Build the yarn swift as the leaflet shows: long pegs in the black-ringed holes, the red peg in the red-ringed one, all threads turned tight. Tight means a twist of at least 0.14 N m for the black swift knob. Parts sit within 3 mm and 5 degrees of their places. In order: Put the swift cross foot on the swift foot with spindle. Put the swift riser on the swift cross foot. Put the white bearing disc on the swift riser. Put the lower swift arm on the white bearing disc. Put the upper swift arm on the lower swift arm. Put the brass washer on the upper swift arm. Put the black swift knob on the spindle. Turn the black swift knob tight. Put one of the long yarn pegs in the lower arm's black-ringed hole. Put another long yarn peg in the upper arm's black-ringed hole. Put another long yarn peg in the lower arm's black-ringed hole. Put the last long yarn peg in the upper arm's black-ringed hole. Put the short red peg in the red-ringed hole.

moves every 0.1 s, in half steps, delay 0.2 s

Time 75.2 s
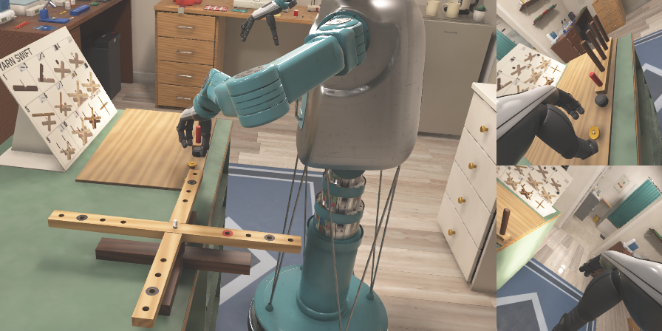C527 R520602697500600500402500520096t515488623i521606624m504606625e611528700 L477639549500600501566500425052t515487625i524420626m507420626e510571462

hold
L498506501t500493500i500505500m499505500
L494520500
L494534500i500505500m500505500
L492542501498500501500t500495500i500505500m500505500
L496540499t500496500i500505500m500505500
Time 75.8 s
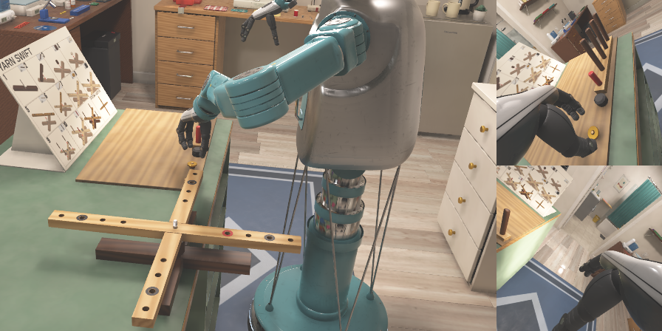C527 R520602697500600500402500520096t515488623i521606624m504606625e611528700 L476642549500600500566500425042t515481625i524424626m506424625e509573462

L497532499t500496500i500505500m500505500
L499520498t500496500i500506500m500505500
L500510500t500495500i500506500m500505500
Lt499495500i500506500m500505500
Lt499495500i500506500m500506500
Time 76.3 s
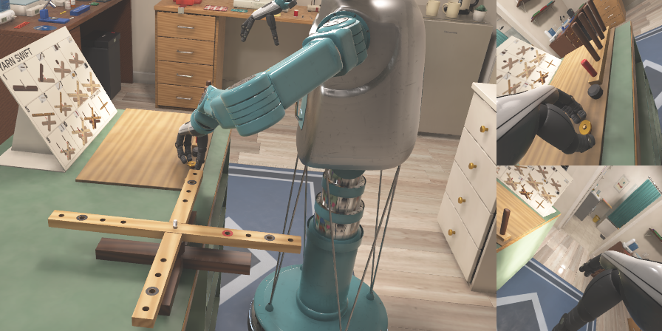C527 R520602697500600500402500520096t515488623i521606624m504606625e611528700 L475650549500600500566500425029t516476625i524432626m506432626e508576464

Lt500495500i500506500m500506500
Lt500500499i500501500m500503500
Lt501494499i500502499m500502499
Lt501488497i499504498m500503498
Lt502484496i499506498m500505497
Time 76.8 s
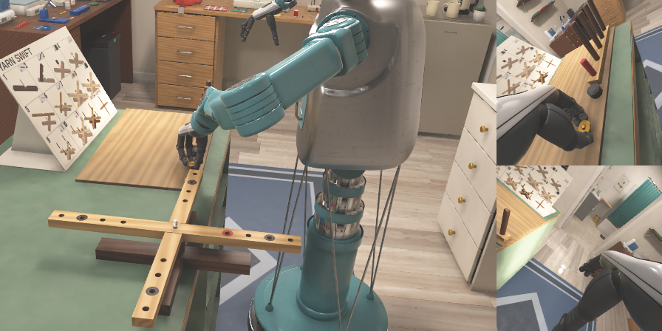C527 R520602697500600500402500520096t515488623i521606624m504606625e611528700 L475650549500600500566500425021t515473625i524438626m506437626e508576464

L500496500t501486496m500506497
L500480500i499508498m500507497
L499462496
L499448479
L500442458
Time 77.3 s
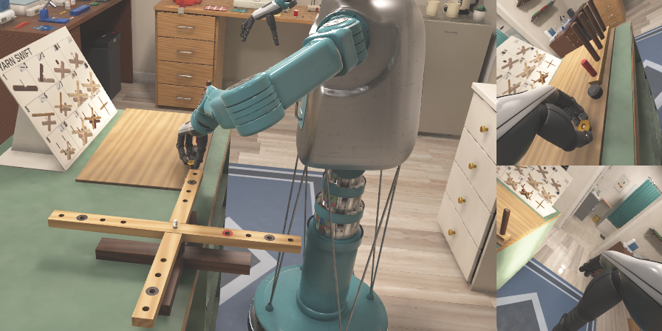C527 R520602697500600500402500520096t515488623i521606624m504606625e611528700 L475647549500600500566500425018t515470624i524438626m507437625e509575463

L502444432
L501448413
L501452404
L500454403
L499458401
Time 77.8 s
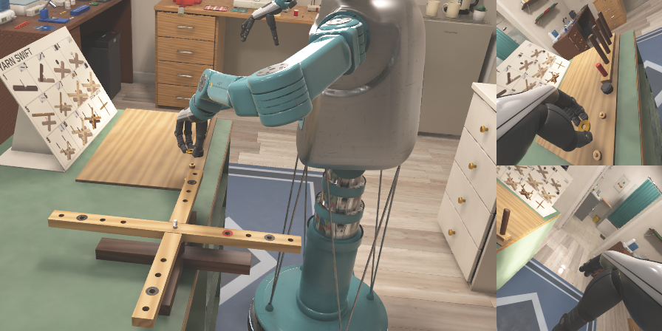C527 R520602697500600500402500520096t515488623i521606624m504606625e611528700 L475633532500600500566500425018t515470624i524438626m507437625e526565451

L499464399
L500472396
L499478394e571494490
L500484392e562500495
L500488392e550502497
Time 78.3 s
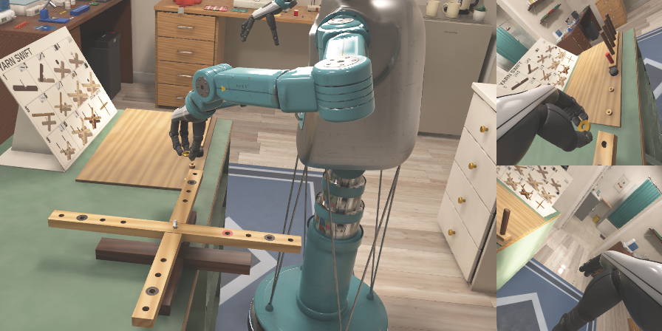C527 R520602697500600500402500520096t515488623i521606624m504606625e611528700 L476624506500600500566500425018t515470624i524438626m507437625e549560446

L500494392500500500500t503487497
L498498392
L500504392
L498504392
L500506398
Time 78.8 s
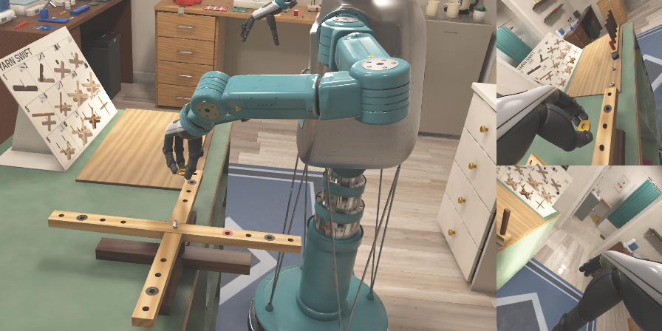C527 R520602697500600500402500520096t515488623i521606624m504606625e611527700 L476621477500600501566501425018t516471625i524438626m507438625e559560446

L500508409
L500508432
L499506456
L501502478
hold
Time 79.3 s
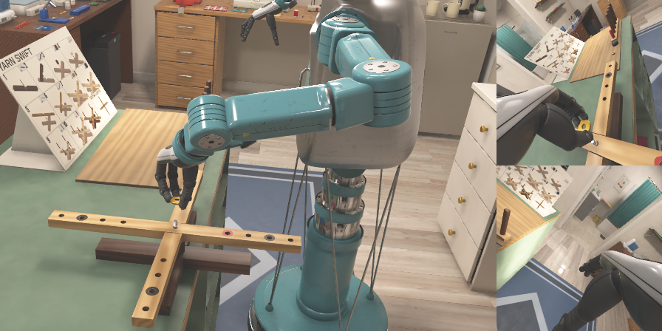C527 R520602697500600500402500520096t515488623i521606624m504606625e611527700 L476623454500600501566501425018t516471625i524438626m507438625e558561446

L500500500t501486496
hold
hold
L498512501
L497524499499500498500e489510500
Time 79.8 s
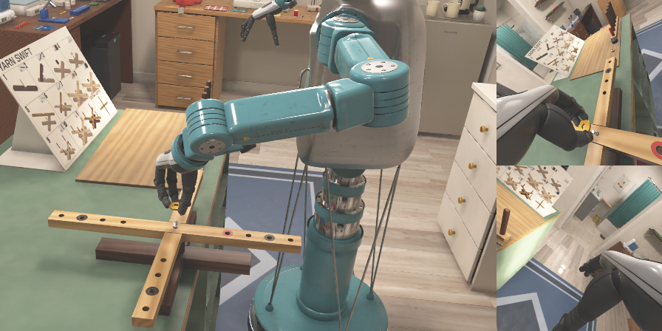C527 R520602697500600500402500520096t515488623i521606624m504606625e611527700 L476623453500600500566500425018t516471625i524438626m507438625e557561446

L497530499
L497526499
L500522500
L500520500
L500518500
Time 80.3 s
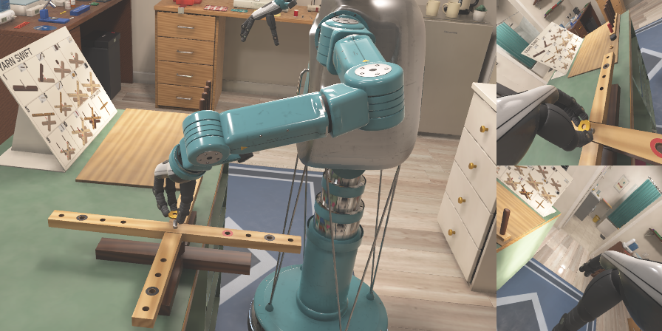C527 R520602697500600500402500520096t515488623i521606624m504606625e611527700 L476629452501600500566499425018t516470625i524438626m507438625e555562446

L500516500
L500510500
hold
hold
Lt500493498i499504499m500503499
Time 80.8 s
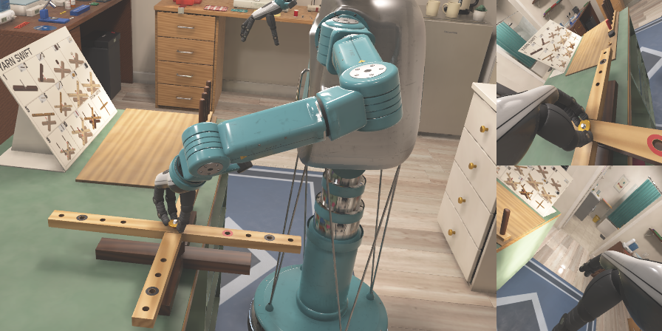C527 R520602697500600500402500520096t515488623i521606624m504606625e611527700 L476633452501600500566500425018t516471625i524438626m507438625e554562446

L500500500t501500500i500501500m500501500
L500498500t500501500i500499500m500499500
L500494500t500501500i500498500m500498500
L499478503t500501500i500497500m500497500
L498462511t500502500i500497500m500497500
L493458541500492500500t500507500i500491500m500492500
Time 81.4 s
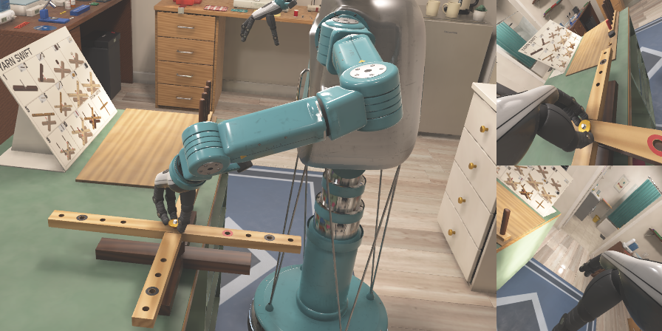C527 R520602697500600500402500520096t515488623i521606624m504606625e611527700 L476632453501600500566500425022t516473625i525436626m507436625e555562446

L487466572500484500500t500512500i499487500m500487500
L481478598500480500500t500515500i499484500m500485500
L480486607500480500500t500510500
L479490609502480499500
L481490610502480499500e470500500
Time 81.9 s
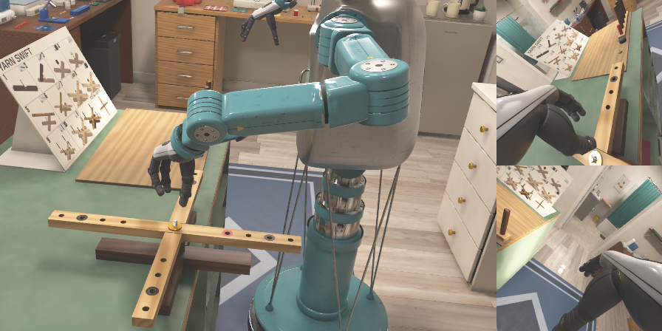C527 R520602697500600500402500520096t515488623i521606624m504606625e611527700 L472624469501600499574499433051t515486625i524420626m507421625e556559446

L486496611502480499500
L490500611501480502500
L497506611501480502500
L501510612503482501500
L507516610502482499500
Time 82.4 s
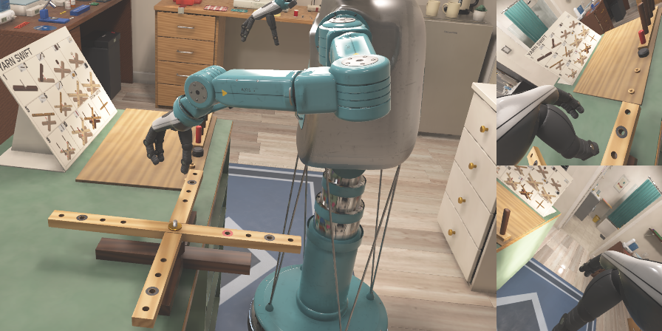C527 R520602697500600500402500520096t515488623i521606624m504606625e611527700 L468622498501600499585499447057t516489625i524417626m507418625e545559446

L508520607500480500500
L510522607500476500500
L514524607500474500500
L516526607501474502500e384536568
L518528606501476502500e384538585
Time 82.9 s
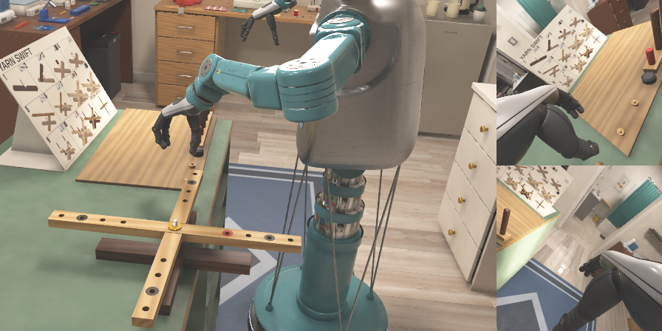C527 R520602697500600500402500520096t515488623i521606624m504606625e611527700 L470627527501600499593499464057t516489625i524417626m507418625e520566454

L518528606501476502500
L522530605500476500500
L522530598500478500500
L521528590500482500500e443546611
L516522569500488500500e465532587
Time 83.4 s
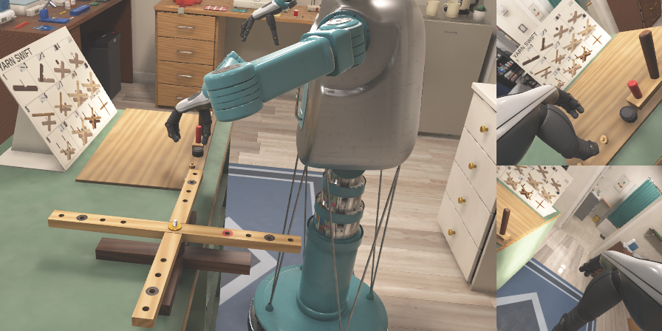C527 R520602697501600500402500520096t515488623i521606624m504606625e611527700 L475635555500600500599500485057t516489625i524417626m507418625e493578481

L511516545500492500500e479520556
L507508521
hold
hold
hold
